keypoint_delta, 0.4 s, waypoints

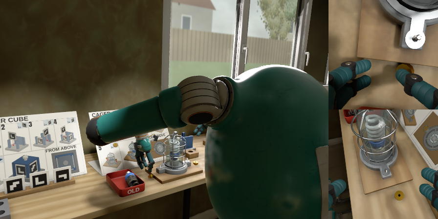R 196 346 1170, -67 71 -22, -31 0 95, 99, tips 0 -59 146, 12 58 147, -12 56 146. L -68 470 1066, 14 98 12, 60 1 -80, 32, tips 0 25 146, 12 -24 147, -12 -24 146. Base. Camera 512, 0 19 98, 100 -3 0

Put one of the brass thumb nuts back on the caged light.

R480514507526524528531522480t500509500i500483500m500482500 L505506492504500497499500504t500500500i500500500m500500500 B500500500
